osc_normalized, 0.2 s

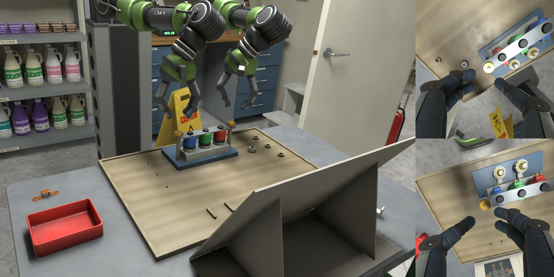R 618 -92 173, 1 5 -100, 17 98 5, 29, tips 0 -23 145, 12 23 147, -12 23 147. L 616 94 171, 0 -1 -100, -65 -76 0, 29, tips 0 24 145, 12 -22 147, -12 -22 147. Base. Camera 1354 -480 523, -74 49 -45, 52 85 7

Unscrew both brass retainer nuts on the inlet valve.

[-0.016, 0.016, -0.094, 0.006, -0.012, -0.225, 0.53, 0.000, 0.000, 0.000, 0.000, 0.000, 0.000, 0.000, 0.000, 0.000, -0.016, -0.032, -0.101, 0.006, -0.010, -0.223, 0.54, 0.000, 0.000, 0.000, 0.000, 0.000, 0.000, 0.000, 0.000, 0.000, 0.000, 0.000, 0.000]
